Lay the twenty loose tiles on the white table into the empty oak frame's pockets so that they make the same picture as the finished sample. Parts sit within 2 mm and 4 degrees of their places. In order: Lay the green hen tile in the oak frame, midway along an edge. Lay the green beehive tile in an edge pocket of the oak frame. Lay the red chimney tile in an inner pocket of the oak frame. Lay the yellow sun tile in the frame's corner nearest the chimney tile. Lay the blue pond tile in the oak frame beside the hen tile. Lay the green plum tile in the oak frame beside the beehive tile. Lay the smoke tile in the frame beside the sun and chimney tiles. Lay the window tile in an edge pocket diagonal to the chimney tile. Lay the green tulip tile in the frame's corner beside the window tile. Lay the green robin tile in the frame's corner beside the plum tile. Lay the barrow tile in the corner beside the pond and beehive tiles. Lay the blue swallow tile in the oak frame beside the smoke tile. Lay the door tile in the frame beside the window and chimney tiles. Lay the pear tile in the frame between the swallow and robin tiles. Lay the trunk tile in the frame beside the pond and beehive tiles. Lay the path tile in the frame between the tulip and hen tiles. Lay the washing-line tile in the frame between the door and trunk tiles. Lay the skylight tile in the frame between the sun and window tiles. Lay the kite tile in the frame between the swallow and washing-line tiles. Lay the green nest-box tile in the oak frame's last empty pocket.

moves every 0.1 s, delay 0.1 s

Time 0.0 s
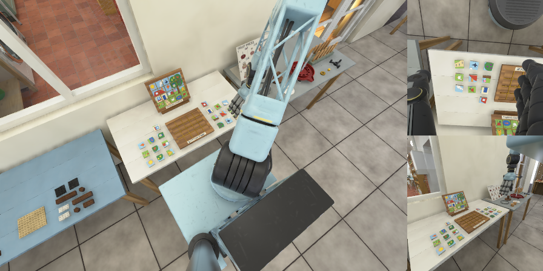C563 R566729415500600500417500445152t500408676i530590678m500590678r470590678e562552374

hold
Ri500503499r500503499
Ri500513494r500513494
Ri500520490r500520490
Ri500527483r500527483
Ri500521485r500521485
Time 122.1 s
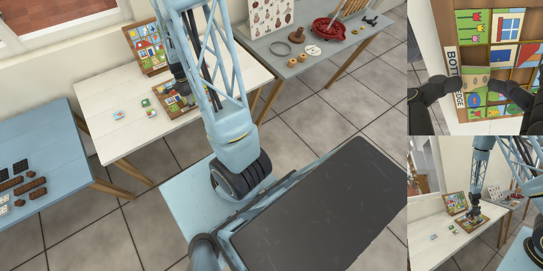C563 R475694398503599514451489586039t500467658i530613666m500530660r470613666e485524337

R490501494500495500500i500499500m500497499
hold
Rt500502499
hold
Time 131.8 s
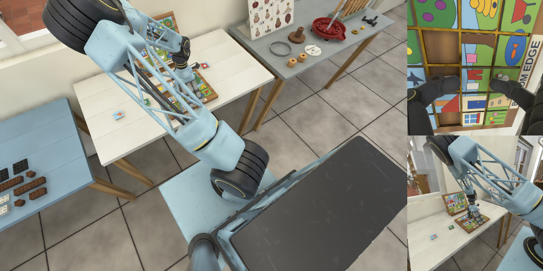C563 R477699415504599490552489415046t500464658i530620661m500534660r470624658e442556339

R504489510i500505496
R512490527501501501500
R520491545r500500499
R525495555501502501500i500501499
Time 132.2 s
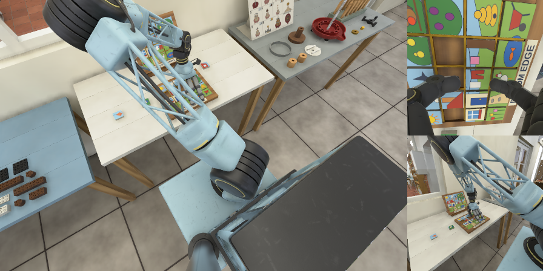C563 R480694423504600491551490415046t500464658i530624658m500534660r470624657e446557346

R524499556502502501500r500502498e513522538
R524500554
R524501554502502501500
R525502555503502501500
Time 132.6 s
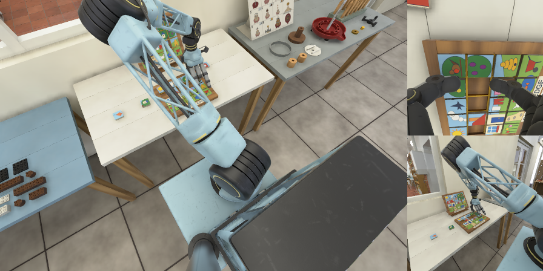C563 R489693443503600492550491414046t500464658i530625657m500534660r470622660e450564358

R524504555503502501500
R522506553503502501500
R521509550
R516508537502501501500
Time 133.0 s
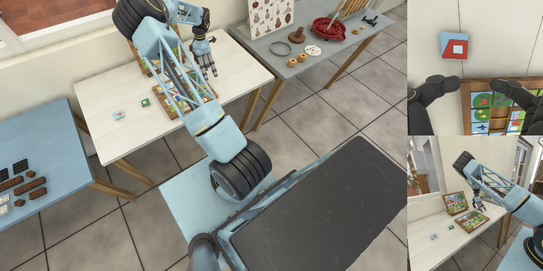C563 R499695466503600494547493412046t500464658i530625657m500534660r470623658e460575374

R510506523
R504503510
R501501503502500500500
R500500501
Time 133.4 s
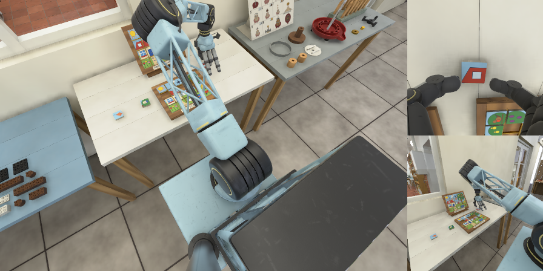C563 R505697478502600495546495412046t500464658i530625657m500534660r470623658e466581382

hold
R500501500
R500506500500501500500
R500510500e497508502
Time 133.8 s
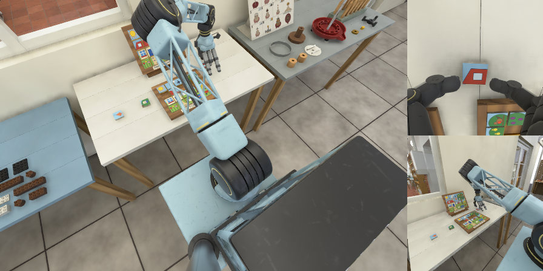C563 R504698478502600496546496412046t500464658i530625657m500534660r470623658e466582382

R500513500500501500500
R499511500m500498500r500502498
R500508500t500503500m500495500
R500505500m500495500
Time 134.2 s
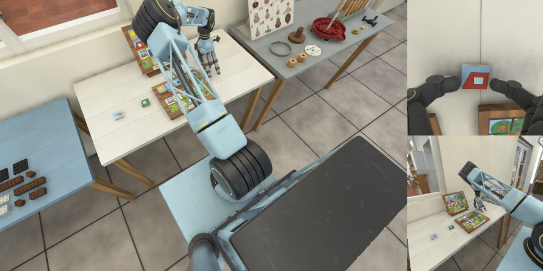C563 R504702478502600496545496411046t500464658i530625657m500534660r470623659e465584383

Rt500503500m500495500r500502498
Rt500505500m500499500
Rt500502499m500498499
R500501500t500503499i500495504m500495498r500499500
R501500500i500493506r500496504
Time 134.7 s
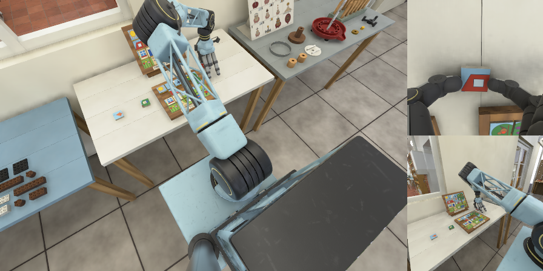C563 R504703478502600496545496411039t500467658i530624657m500530660r470622660e465585383

R500495500i500493506m500495498r500495504
R500489499t500502499i500492506m500496498r500497502
R497483497500498500500i500493505r500497502
R493480491500494500500r500497502
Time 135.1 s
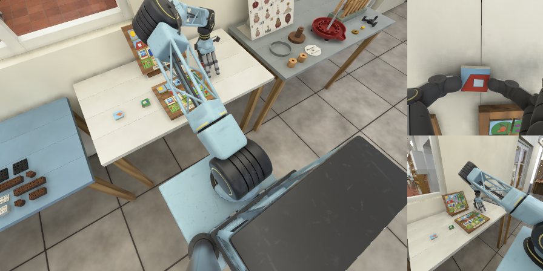C563 R504701478502600496545496411039t500467658i530616664m500530660r470616665e465584383

R479481476499483500500i500496503m500497499r500497502
R465484460498471501500i500498501e480468469
R457491452497465501500t500502499r500498501
R458496451497465500500i500501499
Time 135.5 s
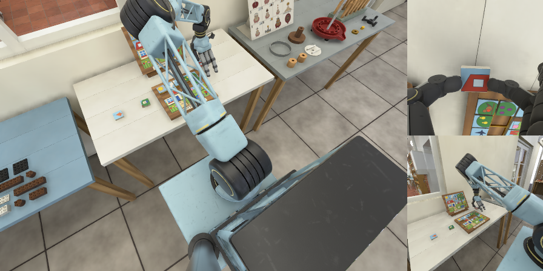C563 R494694466502600495570495429039t500467658i530610668m500530660r470612667e459570370

R458499452497465500500
R457499451497465499500r500501499
R456500451497465499500
R457500451497465499500i500501499
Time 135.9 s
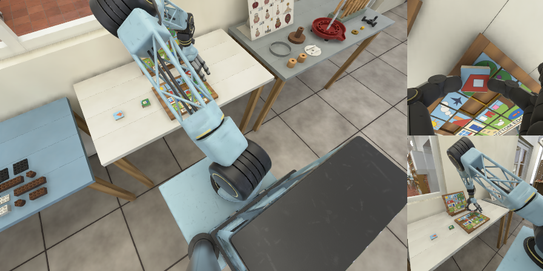C563 R479694448505600494594493467039t500467658i530611667m500530660r470611667e454561359

R458499451497465499500e486481463
R457499451497466498500e486483462
R458500452497466498500e489484463
R462501455498468498500e491486466
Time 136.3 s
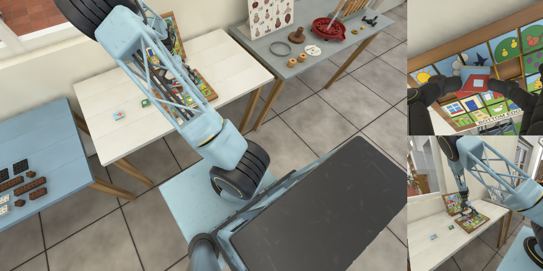C563 R458693425511599494597491524039t500467658i530612666m500530660r470612667e447550339

R472501466498477498500e494490475
R481501479499486499500e496494485
R492501491499494500500
hold
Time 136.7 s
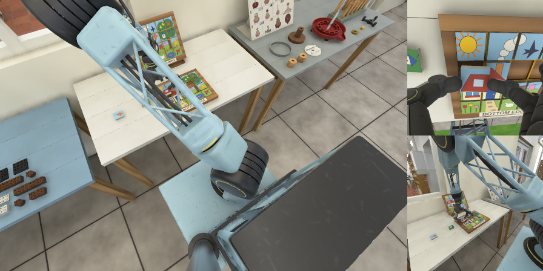C563 R448694413514599496585489552039t500467658i530612666m500530660r470612667e445547332

hold
hold
R500504500
R501508500
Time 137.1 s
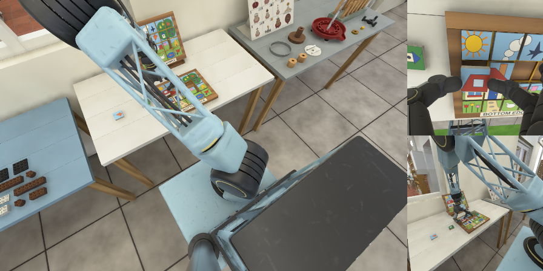C563 R447694413514599496584490553039t500467658i530612666m500530660r470612667e445547332

R501510501
R501508501
R501506500
R500504500
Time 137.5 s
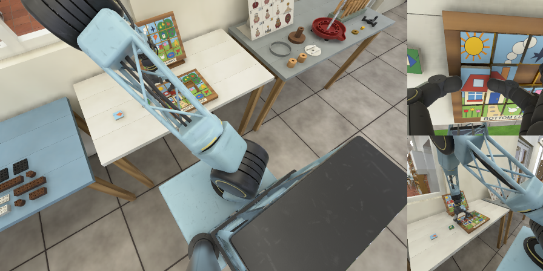C563 R448698413514599496584490553039t500467658i530612666m500530660r470612667e444549334

R499502500
R498500500
R498501500503500501500
R500502499505500503500t500501499m500498499r500501500
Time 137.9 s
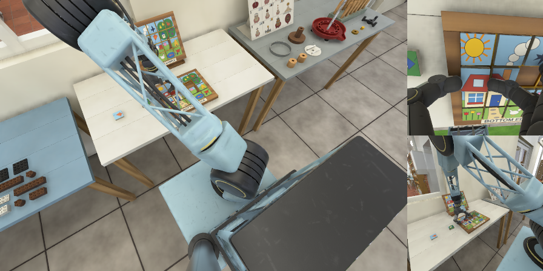C563 R447699413514599496584490553039t500467658i530612666m500530660r470612667e444549333

R501502499505499503500t500501500m500499500r500501500
R501501499503500502500t500499501m500499500r500499500
R500500500502500501500m500501500
Rt500498500i500502499m500502500r500501499
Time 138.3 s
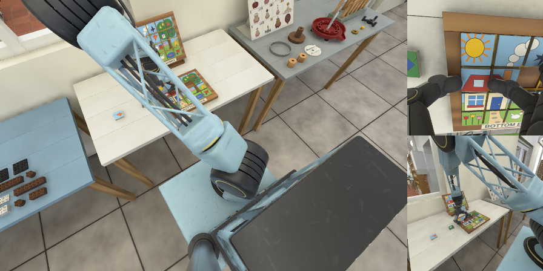C563 R447700413511599502585490552039t500467658i530612666m500530660r470612667e446547332

Rt500496500i500507495m500504500r500508495
Ri500509494r500509494
Rt500498500i500508494r500508494
Ri500505496r500505495
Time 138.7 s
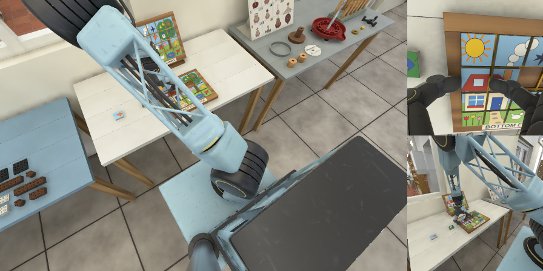C563 R447700413511599503584489552045t500464658i530619662m500533660r470618662e446547332

R500497500i500502498r500504497
R500493499i500503497
R497490498500498500500i500504497
R491489495500493500500i500504496
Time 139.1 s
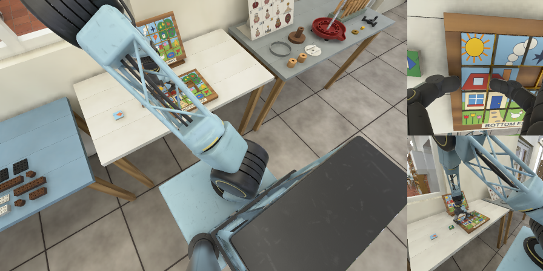C563 R447698413511599503584490553047t500464658i530622660m500534660r470624657e446545331

R473489486500480501500i500502498
R455490477499467502500i500501499
R446493472499461502500
R446498472499461501500
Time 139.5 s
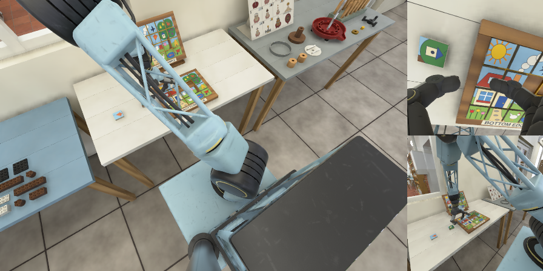C563 R436694408508600505567491574047t500464658i530625657m500534660r470624657e448541327

R447500472499461502500
R446500472499461502500
R446502473499461502500
R446505473498461502500
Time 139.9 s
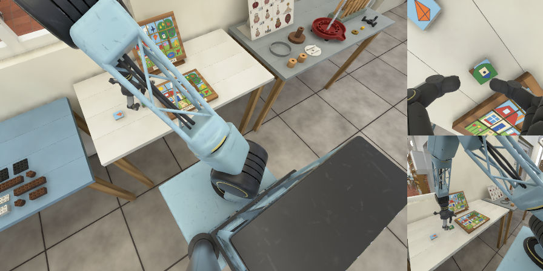C563 R410693395503600507508493599047t500464658i530625657m500534660r470624657e448540322

R448507474498462501500
R452507476498464501500
R463507481498473501500
R477506489499484501500
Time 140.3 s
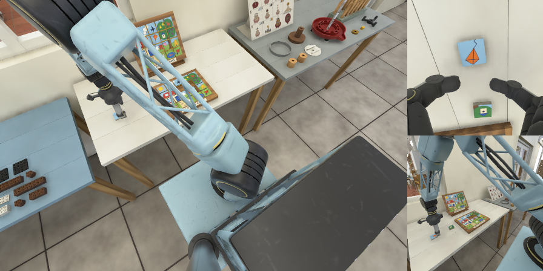C563 R391696385499600505460495592047t500464658i530625657m500534660r470624657e445543324

R491504496499493501500
R497501498
hold
hold
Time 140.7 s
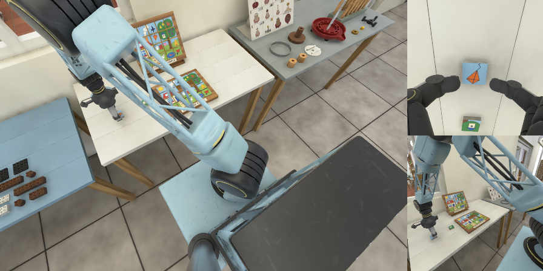C563 R385698382498600504446496584047t500464658i530625657m500534660r470624657e444545326

R501506500
R500512500
R500515499
R500512499t500501500m500498500
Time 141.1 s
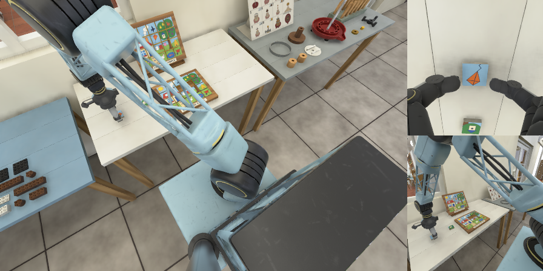C563 R385701382498600503447496585047t500464658i530625657m500534660r470624657e443547327

R501508500t500504500m500495500
R500505500m500495500
R500502500m500495500
Rt500505500m500499500
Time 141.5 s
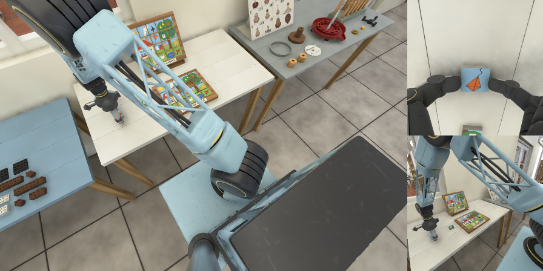C563 R385704382498600503447496585041t500466658i530625657m500530660r470624657e442548328

Rt500502499i500499501m500497499
Rt500503498i500493506m500494497r500495504
R500500500m500494498r500493506
R500495500i500492506m500495498r500492506
R500489500i500492506m500496499r500492506e503494494
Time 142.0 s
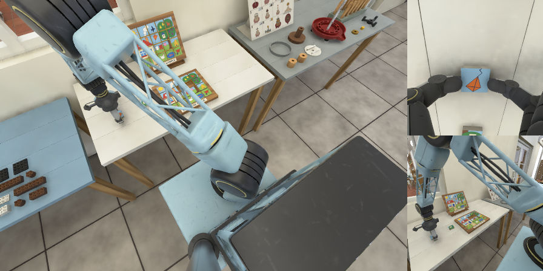C563 R385704382498600503447496585039t500467658i530620661m500530660r470620661e442548328

R503483502501498500500t500502500i500492506r500493505e507490493
R510480505501495500500i500493505r500493505e512487497
R528481515501486500500i500497502m500497499r500496503
R545485524501477500500t500502499r500499501
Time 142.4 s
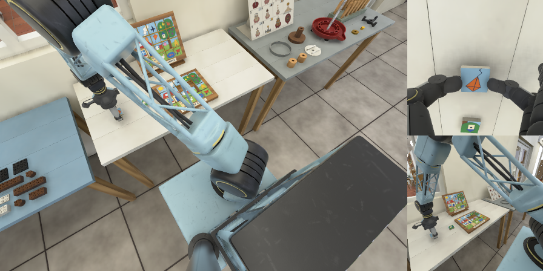C563 R387698383498600504444495583039t500467658i530611668m500530660r470611667e445544326

R554491530502472500500i500501499r500501499
R555496530502471499500i500502499
R552499528502473499500r500501499
R550500527502475500500i500501499r500502499
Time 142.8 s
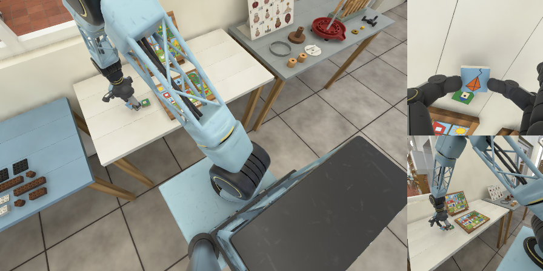C563 R410694395496600506415494552039t500467658i530611668m500530660r470610668e464535338

R548500526501476500500i500501499
R546500525501477500500
R544500523502478501500
R542500522502479501500e536496519
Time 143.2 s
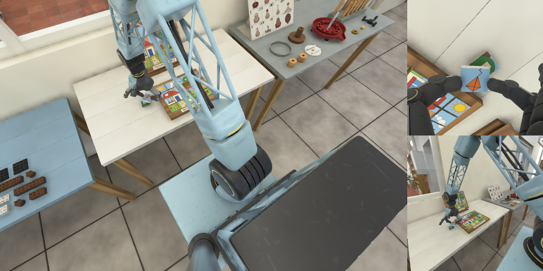C563 R427694404494600506403493523039t500467658i530612667m500530660r470612667e476533346

R541499522501479501500e534497517
R540499523501479501500e532498516
R542499523501479501500e528499513
R543500522501479501500e525500511
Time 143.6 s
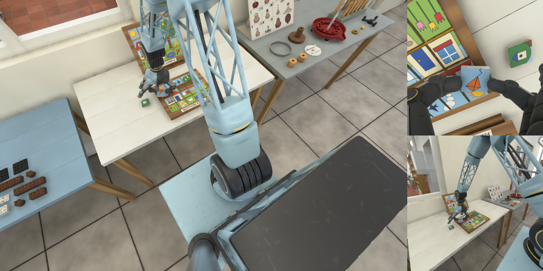C563 R445694413491599506401491491039t500467658i530612667m500530660r470612667e491532354

R543501523502478501500e525501511
R543501524502477502500e526502512
R537501520501481501500e524503511
R526501514500487501500e519503510
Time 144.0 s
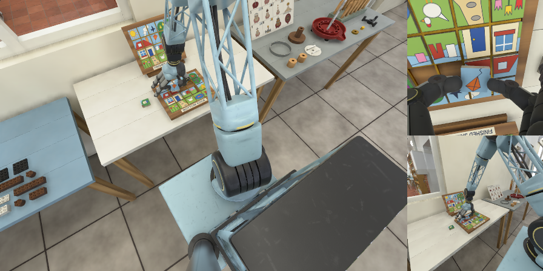C563 R463694423487599505409490459039t500467658i530612667m500530660r470612667e502532359

R513500507500493500500e511502506
Re504501502
hold
R500500500501500500500
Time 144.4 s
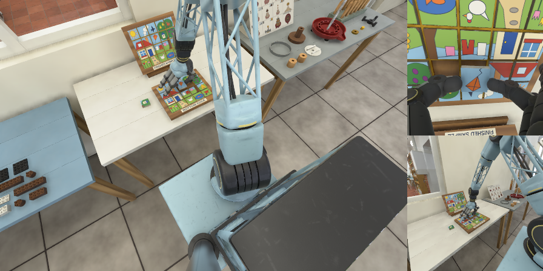C563 R470694426486599503415490448039t500467658i530612667m500530660r470612667e508533362

hold
hold
R499504499500500499500
R499509499500499498500
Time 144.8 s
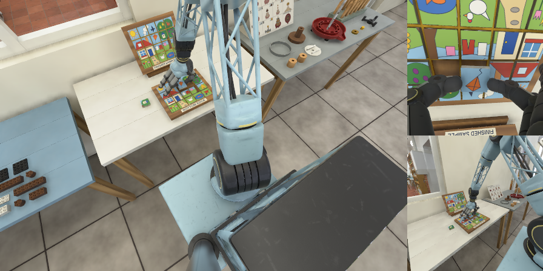C563 R470694427486599504415490448039t500467658i530612667m500530660r470612667e508534362

R499510500
R500508500
R501505500
R500504499
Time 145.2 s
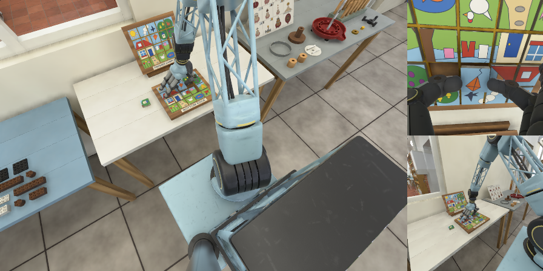C563 R470698426488599503416491447039t500467658i530612667m500530660r470612667e506536364

R501502499
R502501499
R502501500498500498500
R500502501495500497500t500501499m500498499r500500499
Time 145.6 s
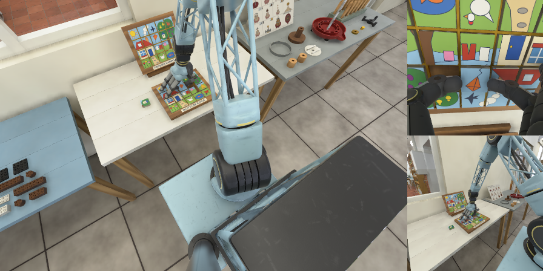C563 R470699426488599503416491447039t500467658i530612667m500530660r470612667e505536364

R499503501495500497500t500501500m500499500r500500499
R500502501497500498500t500499500m500501500r500501500
Rr500501500
Rt500498500m500501500
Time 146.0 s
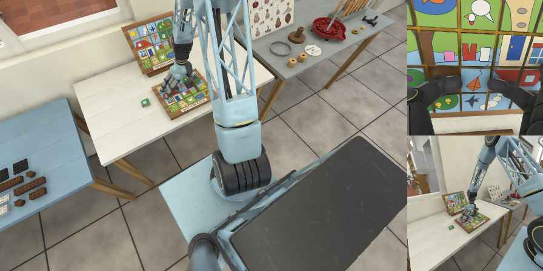C563 R470700426491600498415492448040t500467658i530612667m500530661r470613666e503538366

Rt500496500i500505496m500504500r500503497
Rt500497500i500508494r500509493
Ri500509493r500512491
R499499500i500507494r500508494
